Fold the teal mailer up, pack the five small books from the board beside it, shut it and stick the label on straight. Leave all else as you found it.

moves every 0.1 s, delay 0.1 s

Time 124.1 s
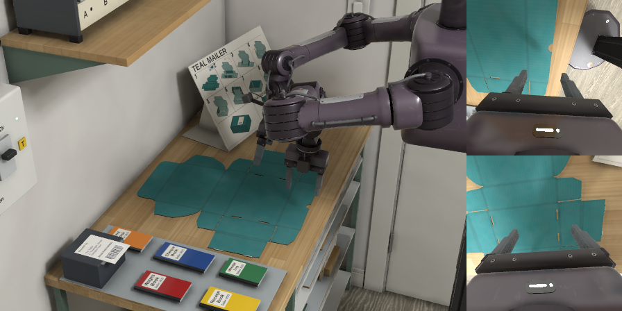C532 R518772690479598507533500595110e586694734 L545779652494600502595506468070e528685585

B501493504
hold
hold
hold
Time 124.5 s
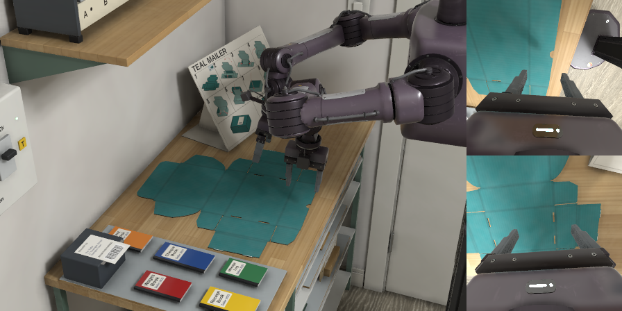C532 R517772693479598507531500595110e585694737 L545779655494600502595506469070e529685588

hold
hold
hold
hold
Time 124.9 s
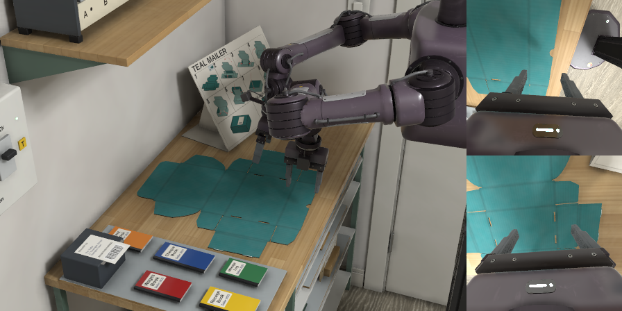C532 R517772692479598507531500595110e585694737 L545779655494600502595506469070e529685588

hold
R500519500500500500490e499503497 L500505499
R498540501e499510494 L500511500
R498548503 L500514501
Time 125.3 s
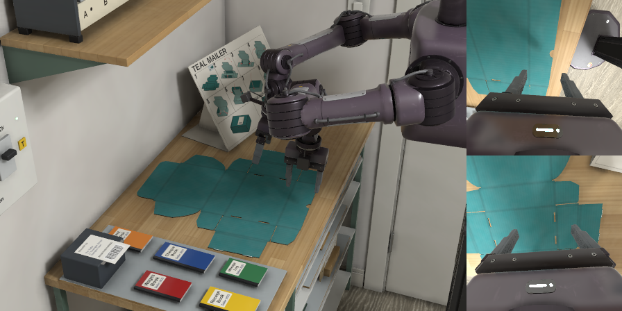C532 R517775693479598507531500595110e585695737 L545779655494600502595506469070e529685588

R498544503 L499513500
R500534501 L500513500
R501523499 L500513501
R501514499 L501512500
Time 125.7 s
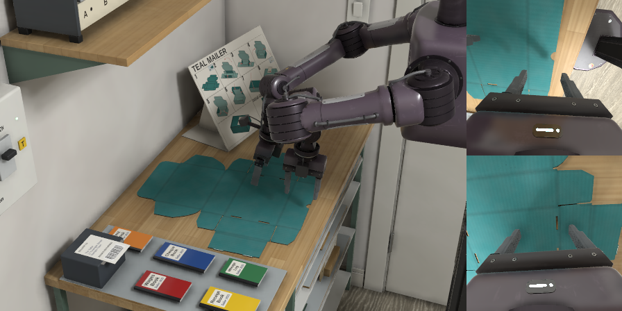C532 R516794694479598507531500595100e586702734 L544786656495600502595506470070e530688589

R501510500 L500512500
R501510500 L499513500
R502513500 L499512501
R502514500500500500500 L499508501
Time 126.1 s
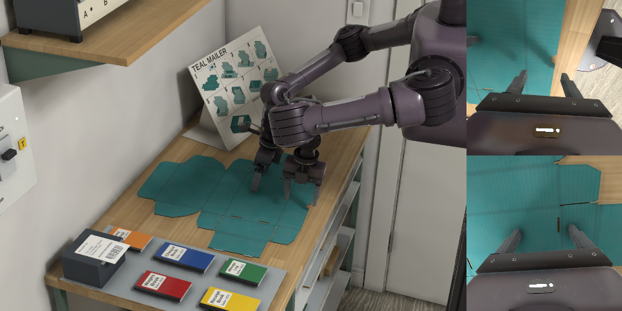C532 R516798694479597507531500595100e586704732 L544791656494600502595506469070e531691590

hold
hold
hold
hold
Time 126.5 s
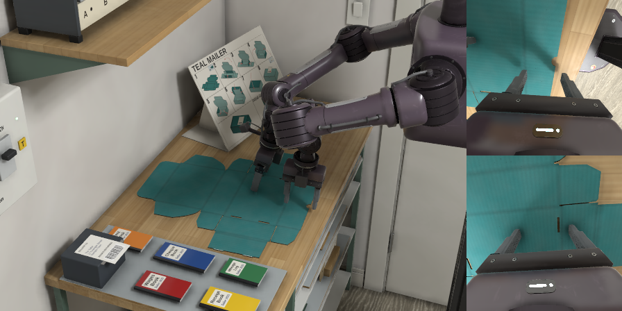C532 R516798694478597507531500595100e586704732 L544793656494600502595506469070e531693591

hold
hold
L498499501
hold
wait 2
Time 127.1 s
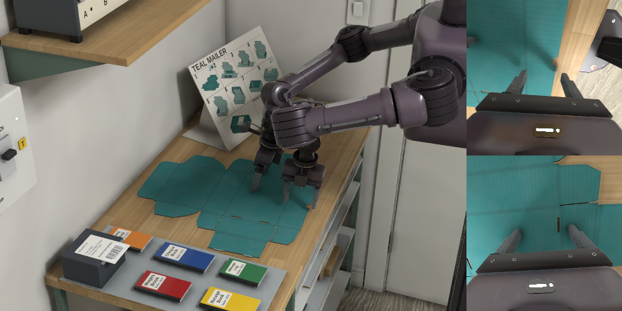C532 R516798694478597507531500595100e586704732 L544793656494600502595506469070e531693591

L499506500500501500500
L498512500
L498512499
L498508499
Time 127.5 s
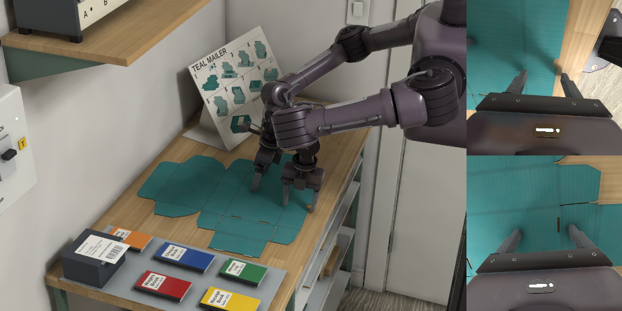C532 R516798694478597507531500595100e586704732 L543797656494600502595506469070e532694591

L497506501
L496505502
L493503502
L489503503
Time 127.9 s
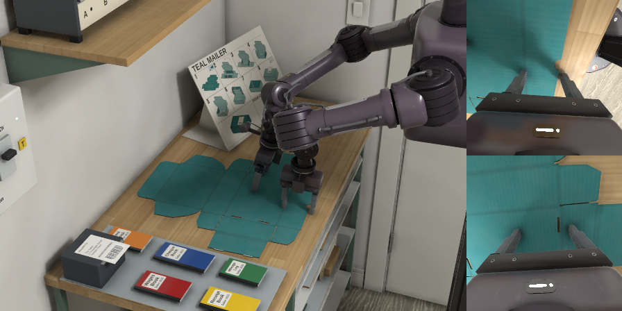C532 R516798694478597507531500595100e586704732 L543798657495600501595505468071e532695592

L486502504
L486501503
L489499503
L489497503
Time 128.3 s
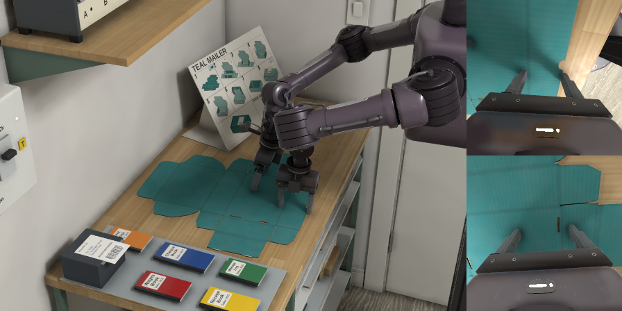C532 R516798694478597507531500595100e586704732 L540799657497600501595503468072e532695592

R499501500500500500500 L500500500500500500500
L502501500
hold
hold
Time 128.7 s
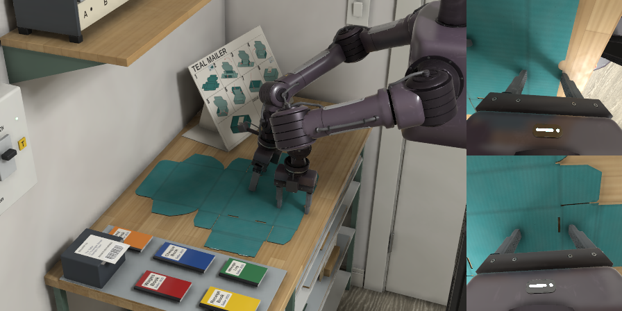C532 R515798694478597507532500595100e585704732 L539799657497600500595503468070e532695592

hold
R503507500 L502501500501501501500
R503512500 L502502500501501502500
R503513500 L499502500
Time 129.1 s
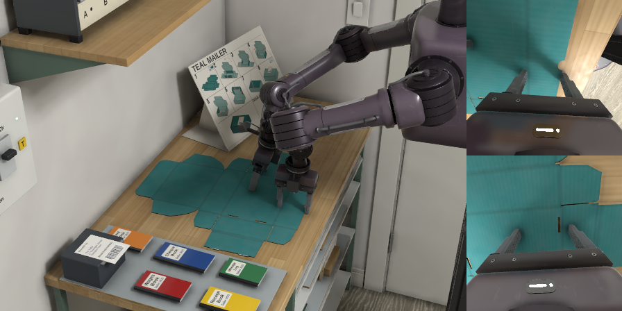C532 R515798694477597508532500595100e586704732 L539798657495600501594505467069e532695592

L496503501
L494502502
L492501503501500501500
L491499503
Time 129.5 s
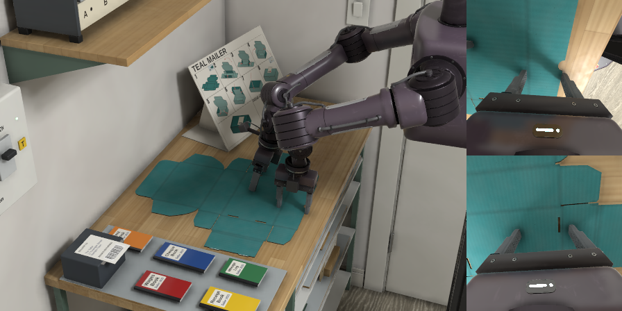C532 R515798694477597508532500595100e586704732 L539799657496600501594504467071e532695592

L490497503
L490494503
L491492504
L492490504
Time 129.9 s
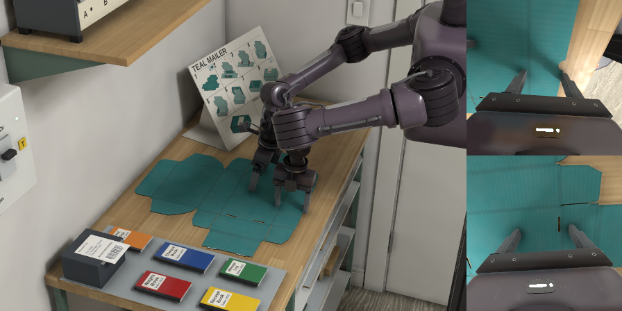C532 R514798694477597508533500594100e586704732 L538797657496600501594504466072e532694592

L492488504
L491486505
L491485505
hold
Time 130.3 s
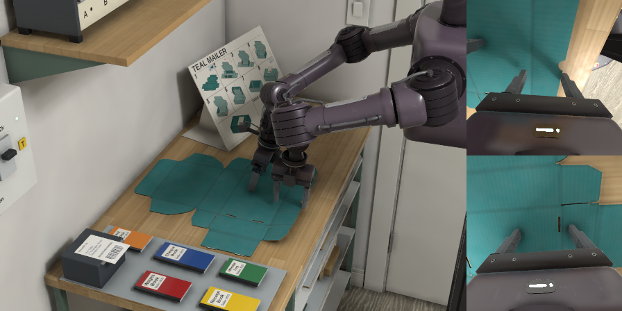C532 R514798694477597508533500594100e585704732 L537793658496600501594504466072e531692591

L496496502
hold
hold
hold
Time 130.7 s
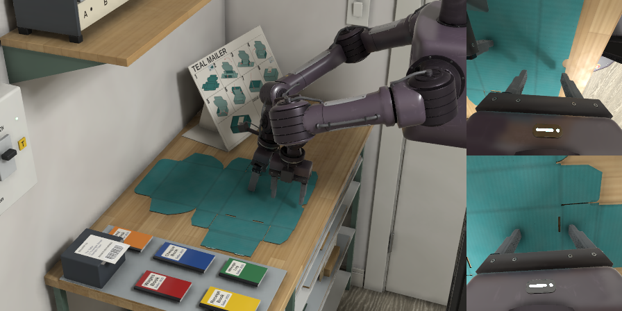C532 R514798694477597508533500594100e585704732 L535791659494600502594506467070e531691591

hold
hold
L501500499
hold
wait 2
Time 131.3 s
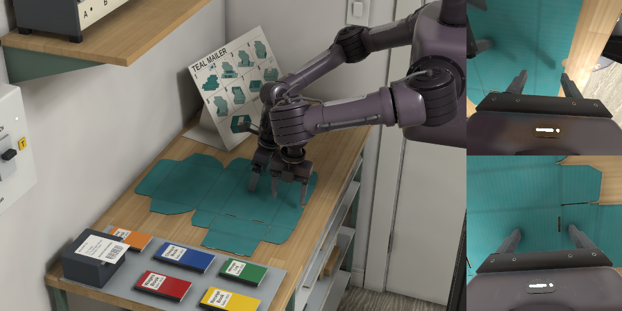C532 R514798694477597508533500594100e585704732 L535791659494600502594506467070e531691591

L505501497500501500500
L510503493499502499500
L511511493
L508518496500500500500
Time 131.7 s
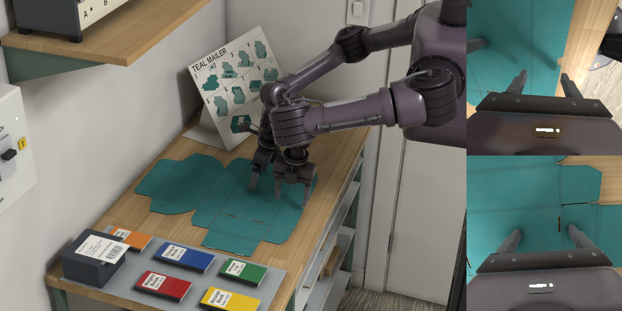C532 R514798694477597508533500594100e586704732 L537792657495600502594506466070e531691590

L504516499
L500510500
L497506501
L496505502e500499505
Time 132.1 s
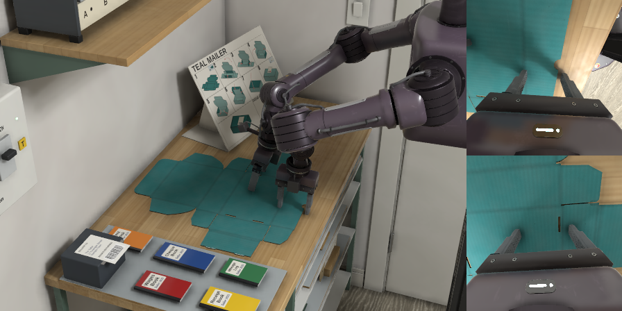C532 R514798694477597508533500594100e586704732 L539798656495600502594506466070e532695590

L493503503
L489503504
L486502505
L488501504
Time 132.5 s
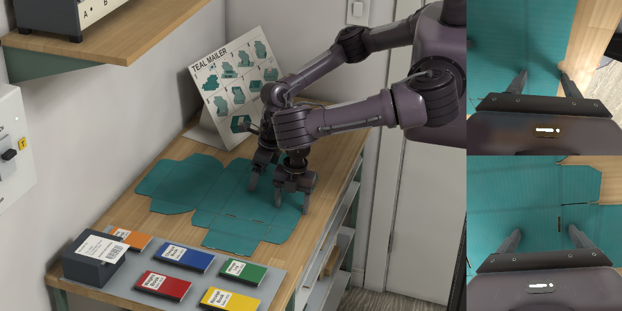C532 R514798694476597508533500594100e585704732 L537799657497600501594503465071e532694592

L488499504
L488497504
L489494505
L490492505
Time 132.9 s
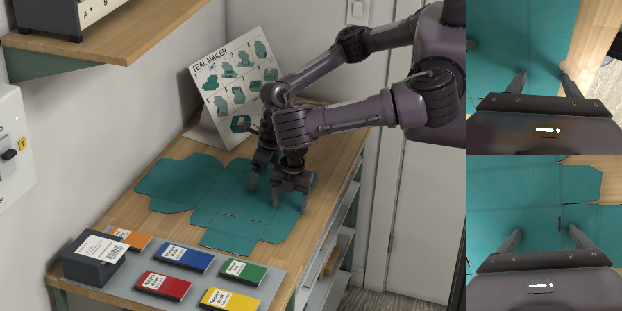C532 R514798694476597508533500594100e585704732 L536798657497600501593503465072e532694592

L491490506
L492488506
L491486506
L490485506
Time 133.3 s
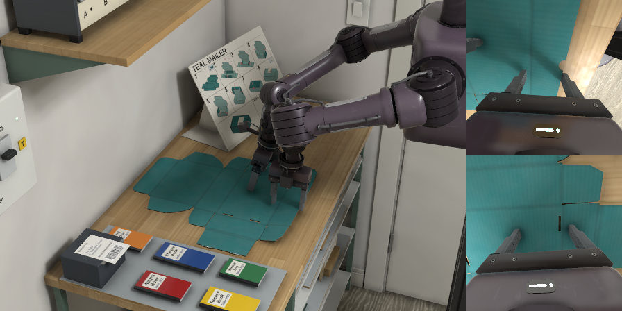C532 R514798694476597508533500594100e586704732 L535795657497600500593503464072e531692592

L491489506
L493495505
hold
hold
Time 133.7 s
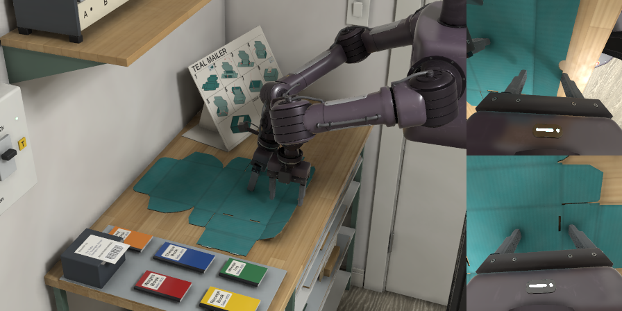C532 R514798694476597508533500594100e585704732 L534792658497600500593503464072e531691592

L487493507502500502500
L479488509502501502500
L473486511
L469490512
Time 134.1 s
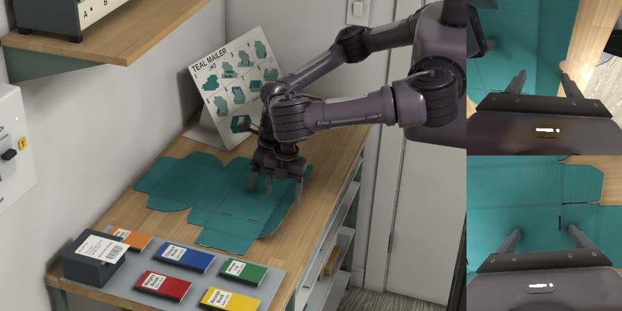C532 R514798694476597509534500594100e585704732 L531788659497600501593503462072e531689592

L462498505
R507513498 L457505498
L459510494e500499506
L465512495
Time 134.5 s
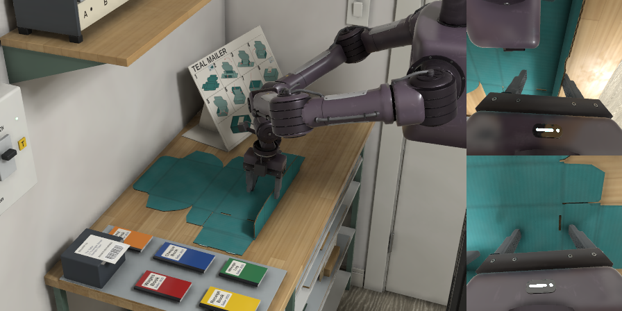C532 R514798694476597508533500594100e585704732 L516788661496600502593504463071e530687594

L476508496500500502500
hold
hold
hold
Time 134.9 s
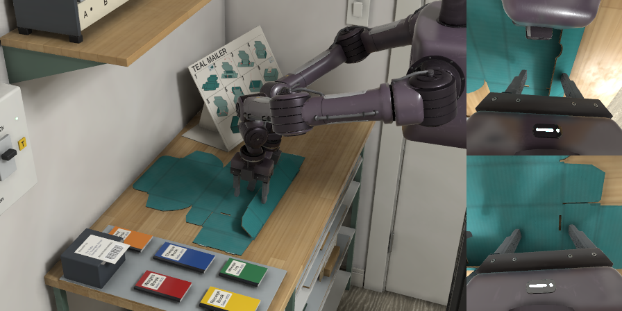C532 R514798694476597508534500594100e585704732 L509791660496600502593504463071e531688596

L508497486500501502500
L519494472500503501500
L519500463
L513506461
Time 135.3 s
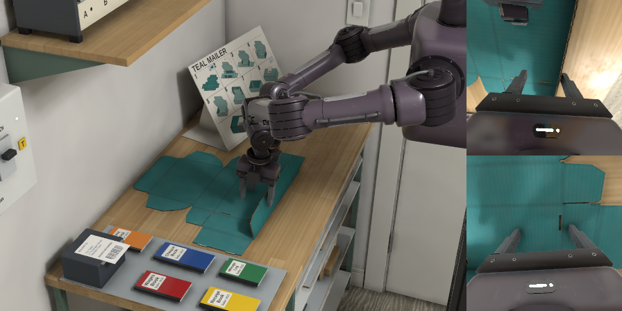C532 R514798694476597508534500594100e585704732 L514789652495600502592505461070e530686588

L506511460
L500513461499500498500
L492515463498500496500e502499482
L484514469498500496500e502500489
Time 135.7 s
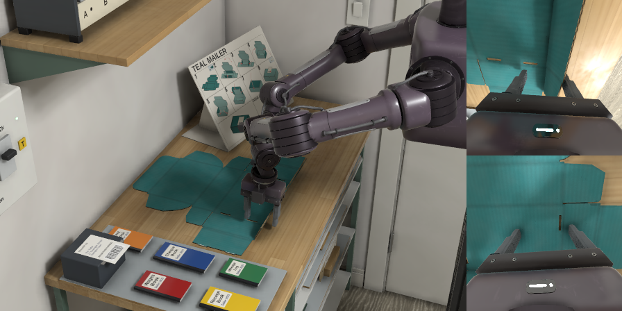C532 R514798694476597508534500594100e586704732 L515794635497600501592503461070e530687573

L476509487499500497500e500503505
L471505504499499499500
L471502511500494500500
L474501511500487500500
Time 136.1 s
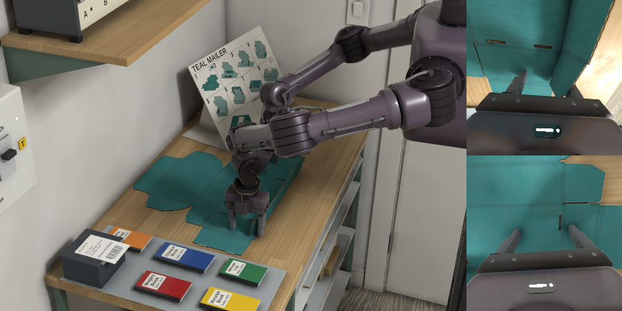C532 R514798694476597508534500594100e586704732 L504798631500600500593499462070e530687574

L477500515500483501500
L482499522500482501500
L491499526500482500500
L502500527500482500500
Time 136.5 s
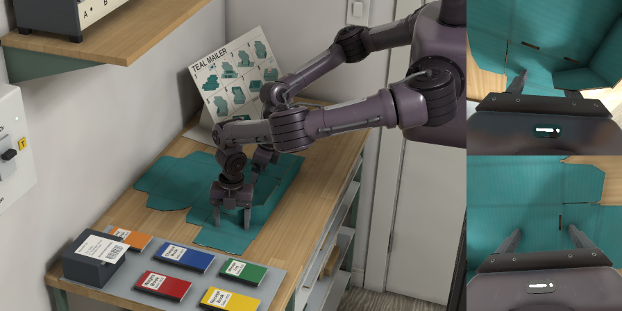C532 R514798694476597508534500594100e586704732 L495798639500600500599500487070e530691584

L512500523500482500500
L519500518500481500500
L522500510500481500500
L522500504500482500500
